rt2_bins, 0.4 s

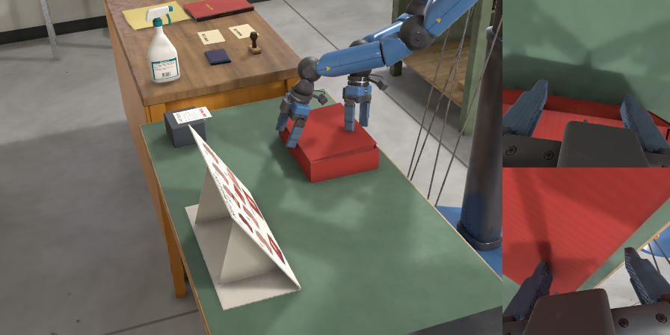R 408 6 79, 17 32 -93, -74 -59 -33, 94. L 627 -33 70, 36 -2 -93, -1 -100 2, 94. Base. Camera 1163 1594 1094, -21 -81 -55, -96 29 -6

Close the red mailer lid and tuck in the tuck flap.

0 127 128 117 128 128 128 1 128 128 128 128 128 128 0 128 128 128
